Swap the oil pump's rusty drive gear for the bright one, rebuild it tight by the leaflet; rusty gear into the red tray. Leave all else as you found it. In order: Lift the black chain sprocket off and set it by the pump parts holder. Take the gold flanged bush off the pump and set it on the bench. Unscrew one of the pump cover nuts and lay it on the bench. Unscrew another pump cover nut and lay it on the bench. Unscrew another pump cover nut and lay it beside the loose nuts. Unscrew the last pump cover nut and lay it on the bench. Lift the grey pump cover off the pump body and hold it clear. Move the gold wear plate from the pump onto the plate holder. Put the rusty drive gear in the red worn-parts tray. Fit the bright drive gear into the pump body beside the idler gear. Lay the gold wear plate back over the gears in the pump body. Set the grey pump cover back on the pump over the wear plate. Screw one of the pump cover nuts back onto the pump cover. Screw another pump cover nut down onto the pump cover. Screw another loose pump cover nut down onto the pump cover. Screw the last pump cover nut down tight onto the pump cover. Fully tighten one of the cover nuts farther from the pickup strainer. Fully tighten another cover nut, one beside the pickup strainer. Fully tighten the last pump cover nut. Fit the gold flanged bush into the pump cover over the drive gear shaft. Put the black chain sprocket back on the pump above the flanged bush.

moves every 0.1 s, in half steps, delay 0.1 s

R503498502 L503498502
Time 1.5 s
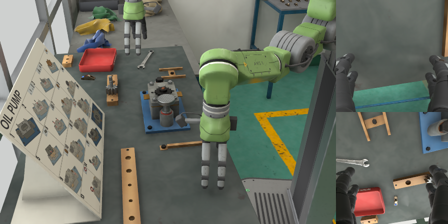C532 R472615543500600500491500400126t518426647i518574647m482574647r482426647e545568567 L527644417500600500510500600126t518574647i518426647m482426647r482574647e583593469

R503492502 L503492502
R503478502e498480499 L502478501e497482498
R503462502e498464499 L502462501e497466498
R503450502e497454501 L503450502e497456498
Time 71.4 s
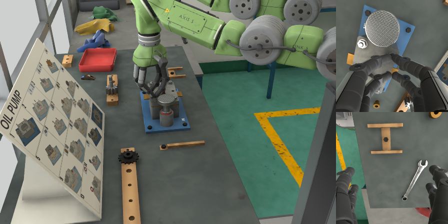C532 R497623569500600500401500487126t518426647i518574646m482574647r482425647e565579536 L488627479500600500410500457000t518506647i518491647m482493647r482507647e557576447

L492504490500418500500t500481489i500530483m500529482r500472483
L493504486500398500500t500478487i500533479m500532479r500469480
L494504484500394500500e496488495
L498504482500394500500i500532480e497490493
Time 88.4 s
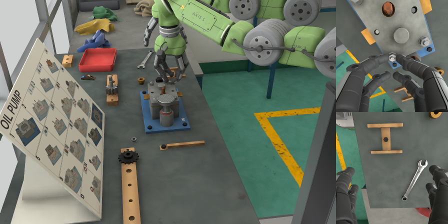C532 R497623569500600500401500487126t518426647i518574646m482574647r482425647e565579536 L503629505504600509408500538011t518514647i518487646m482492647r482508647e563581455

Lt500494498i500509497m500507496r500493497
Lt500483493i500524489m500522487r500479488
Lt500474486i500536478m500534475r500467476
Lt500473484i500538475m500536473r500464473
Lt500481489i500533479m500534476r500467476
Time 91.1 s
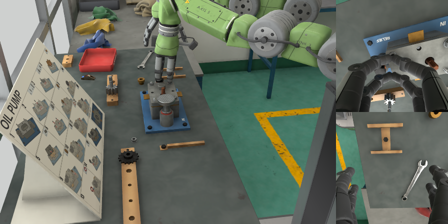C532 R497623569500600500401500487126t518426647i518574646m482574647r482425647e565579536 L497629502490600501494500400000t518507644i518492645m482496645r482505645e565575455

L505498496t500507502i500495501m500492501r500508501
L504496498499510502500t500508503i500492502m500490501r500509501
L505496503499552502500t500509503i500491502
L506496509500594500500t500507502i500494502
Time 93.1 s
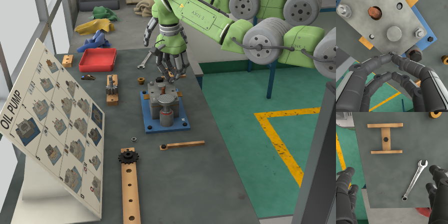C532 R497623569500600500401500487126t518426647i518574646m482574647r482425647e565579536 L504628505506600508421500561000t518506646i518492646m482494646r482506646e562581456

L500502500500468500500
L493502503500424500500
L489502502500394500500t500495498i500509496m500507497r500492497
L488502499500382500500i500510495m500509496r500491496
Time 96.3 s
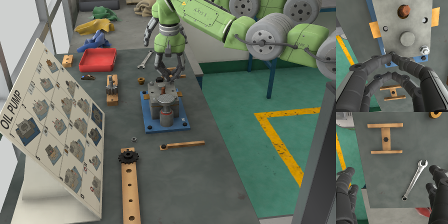C532 R497623569500600500401500487126t518426647i518574646m482574647r482425647e565579536 L501628505499600509401500487000t519506646i518492646m482494646r482506646e564577455

L488502489502380501500t500492496i500514493m500512494r500488494
L490502486500380500500i500515493m500513494r500487494
L493502486500380500500t500491495i500516492m500514493r500486493
L497502483500380500500t500490495i500518491m500515492r500485492
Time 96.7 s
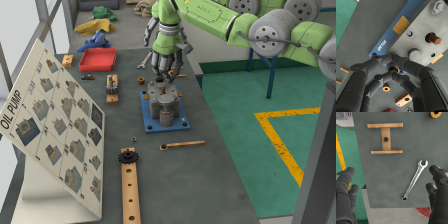C532 R497623569500600500401500487126t518426647i518574646m482574647r482425647e565579536 L498628504492600505446500416000t518506646i518493646m482494645r482506646e565573455

L500502486500406500500t500491495i500515492m500513493r500487493
Lt500497498i500508496m500506497r500494497
L503500499500516500500t500503500i500499499m500497500r500503500
L506500506500572500500t500505501i500495500m500494501r500506501
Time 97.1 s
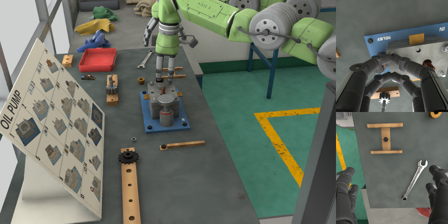C532 R497623569500600500401500487126t518426647i518574646m482574647r482425647e565579536 L497628502491600501494500400000t518507645i518493646m482494645r482506645e565571455

L509500508501606503500t500506502i500494501
L510498510501618503500t500506502m500496501r500504501
L513498509500618500500i500498501
L514498507500618500500
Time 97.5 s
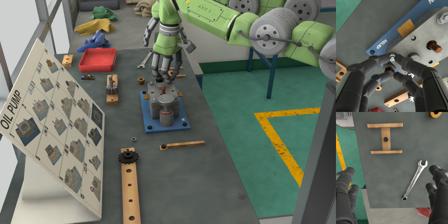C532 R497623569500600500401500487126t518426647i518574646m482574647r482425647e565579536 L499628504493600507427500432009t518513647i518488647m482489646r482511646e565575454

L517500504500620500500t500499500
L518498502500620500500
L518498498500618500500t500494499i500505500m500504500r500495500
L517500492500618500500t500494499
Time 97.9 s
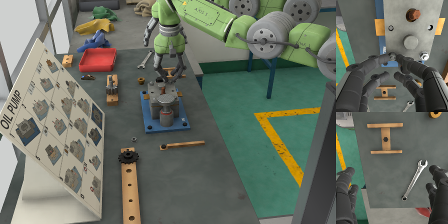C532 R497623569500600500401500487126t518426647i518574646m482574647r482425647e565579536 L502628505501600510401500513009t518513647i518488647m482488646r482512646e564577455

L514500493500592500500t500499500i500506500m500504500r500495500
L508500496500546500500t500501500i500500499m500505500r500495500
Lt500499500i500503499m500501500r500499500
Lt500493497i500510495m500508496r500492496
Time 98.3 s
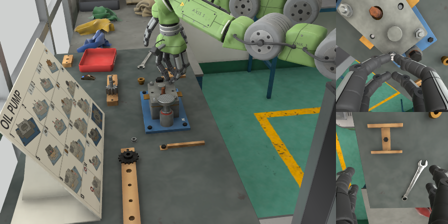C532 R497623569500600500401500487126t518426647i518574646m482574647r482425647e565579536 L504628505506600507421500561003t518510647i518491647m482492647r482507647e563578455

hold
Lt500494498i500511496m500508496r500491496
L501502498501496498500t500495498i500511496m500509496r500491496
L499502502500470500500t500494498i500512495m500510496r500490495
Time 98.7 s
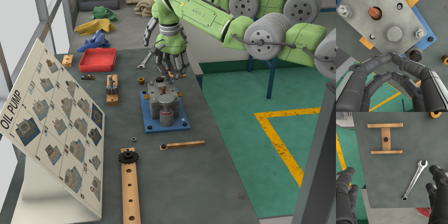C532 R497623569500600500401500487126t518426647i518574646m482574647r482425647e565579536 L504628504506600507421500561000t518506645i518492646m482494646r482505646e563578455

L493502503502424501500t500493497i500514494m500511495r500488494
L489502502502392501500t500492496i500515493m500512494r500487493
L487502501500382500500i500516492m500514493r500486493
L487502498500380500500t500491495i500517491m500515492r500485492
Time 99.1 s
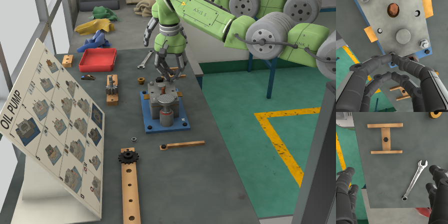C532 R497623569500600500401500487126t518426647i518574646m482574647r482425647e565579536 L502628505501600510400500509000t518506646i518492646m482494646r482505646e564576455

L487502494500378500500t500490495i500518491m500516492r500484492
L488502489502380501500t500489494i500520490m500517491r500483491
L490502486502380501500t500488494i500521489m500518490r500481490
L493502486500380500500t500487493i500522488m500519489r500480489
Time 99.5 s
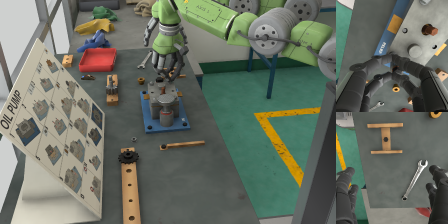C532 R497623569500600500401500487126t518426647i518574646m482574647r482425647e565579536 L499628505494600508422500437000t518506645i518493646m482494645r482505646e565574454

L497502483500380500500t500486493i500523487m500520489r500479488e501496506
L500502486500408500500t500488494i500521489m500518490r500482490e499502504
L501500491500456500500t500495497i500511494m500509495r500491495e498502503
Re497498501 L503500499500514500500t500503500i500500499m500498500r500503500e497506501
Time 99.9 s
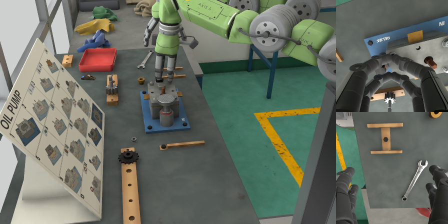C532 R497623569500600500401500487126t518426647i518574646m482574647r482425647e565580536 L497628502490600501494500400000t518506645i518493646m482494645r482505645e565572455

L506500506500572500500t500506501i500495500m500494501r500507501
L508498510500606500500t500506502
L510498510502616501500t500506502i500494501m500496501
L512498508502618501500t500502501i500498501
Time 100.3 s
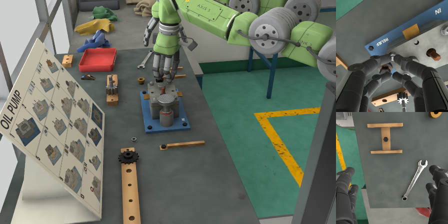C532 R497623569500600500401500487126t518426647i518574646m482574647r482425647e565580536 L498628503492600505452500412005t518511646i518490646m482490646r482510646e565574455

L514498507500620500500
L517498504499618502500t500499499
L519498501502618501500
L518500498500618500500t500494500i500505500m500504500r500495500
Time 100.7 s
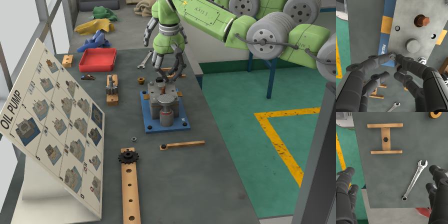C532 R497623569500600500401500487126t518426647i518574646m482574647r482425647e565580536 L501628505498600509402500480009t518513647i518488647m482488646r482512647e564577455

L516500494500618500500t500496500
L514500493500594500500t500496500i500506500m500504500r500495500
L509502494500550500500t500495500i500500499m500504500r500495500
Lt500499500i500503499m500501500r500499500
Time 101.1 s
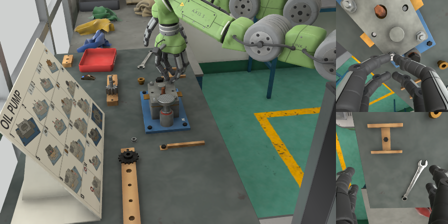C532 R497623569500600500401500487126t518426647i518574646m482574647r482425647e565580536 L504628505506600508418500557002t518509647i518490647m482492646r482508647e563579455

L501502498500496500500t500492496i500515493m500512494r500487494
L498502499500466500500t500484491i500527486m500524486r500475485
L493502503500422500500t500479488i500533480m500531481r500469480
L489502502500390500500
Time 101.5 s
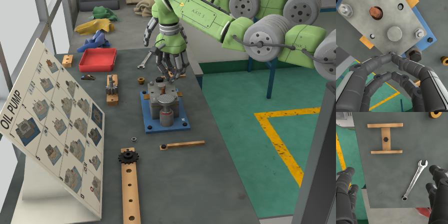C532 R497623569500600500401500487126t518426647i518574646m482574647r482425647e565580536 L504627505505600508413500549000t518506646i518492646m482494645r482504646e563578455

L487502501502380501500
L485502497502378501500
Re499498502 L487502494500378500500e506496499
L488502489500378500500
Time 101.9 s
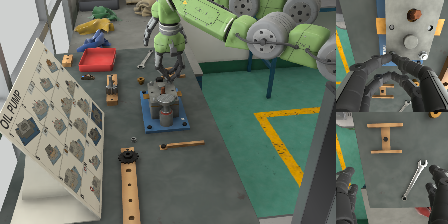C532 R497623569500600500401500487126t518426647i518574646m482574647r482425647e565580536 L501627505498600510403500477000t518506646i518493646m482495645r482504646e564577455

L490502486500380500500
L494502484502378501500
L497502483500378500500
L500502486500406500500t500481489i500529482m500526484r500473483
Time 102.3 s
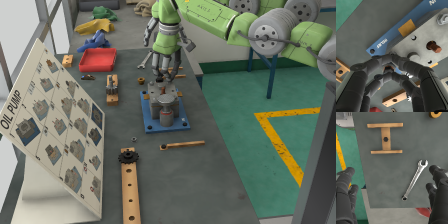C532 R497623569500600500401500487126t518426647i518574646m482574647r482425647e565579536 L498627503491600504466500406000t518506646i518493646m482495645r482504646e565573455

Lt500490495i500517491m500514493r500486492
L503502499500516500500t500502499i500501498m500499499r500502499
L506500506500572500500t500506501i500495500m500493501r500507501
L508500510499606502500t500507501i500494500m500494501
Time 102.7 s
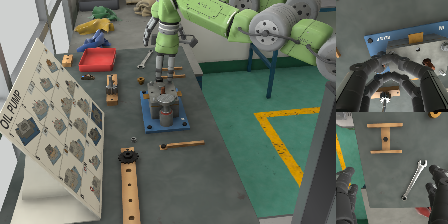C532 R497623569500600500401500487126t518426647i518574646m482574647r482425647e565579536 L497627502491600502481500402000t518507646i518493646m482494645r482506646e565573455

L510500510501616503500t500505501r500505501
L513500509502618501500
L515498506500618500500i500500501
L517498504500618500500
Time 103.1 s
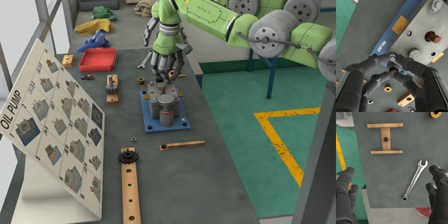C532 R497623569500600500401500487126t518426647i518574646m482574647r482425647e565579536 L500628505495599509414500450009t518513647i518487646m482489646r482512647e565576454

L516498501500618500500t500499500i500501500
L518498498500618500500t500495500i500505500m500504500r500495500
L518500495500618500500i500506499
L514502493500592500500t500495500m500505500r500495500
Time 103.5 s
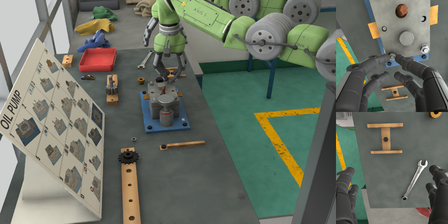C532 R497623569500600500401500487126t518426647i518574646m482574647r482425647e565579536 L503628505503600509406500533005t518510647i518489647m482490646r482510647e563578455

L508500496500546500500t500495500i500501500m500505500r500495500
Lt500496499i500507498m500505498r500494498
Lt500488494i500519491m500517491r500482491
L502504497501500498500t500481489i500531483m500528483r500471482
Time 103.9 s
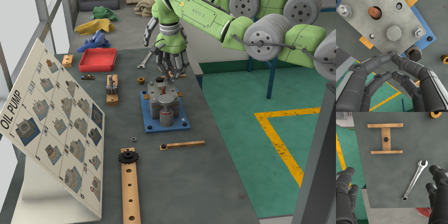C532 R497623569500600500401500487126t518426647i518574646m482574647r482425647e565579536 L504627505506600508421500561000t518505646i518492647m482494647r482506647e562578456

Lt500479487i500533479m500531480r500469479
L502504497500498500500m500530481r500469480
hold
L501504498500494500500
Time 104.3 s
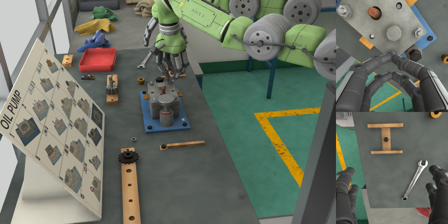C532 R497623569500600500401500487126t518426647i518574646m482574647r482425647e565579536 L504627505506599508421500562000t518505646i518492647m482495645r482505646e562578456

L498502499500468500500
L493502503500424500500
L489502502500392500500
L487502498500380500500
